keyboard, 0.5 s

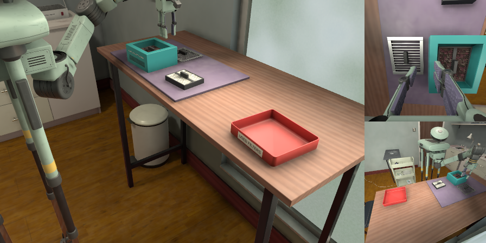R -65 375 1314, 1 100 0, -80 1 -60, 40. Base. Camera 509, -1 54 84, 100 1 0

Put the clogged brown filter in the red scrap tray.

> a65 f3 s41
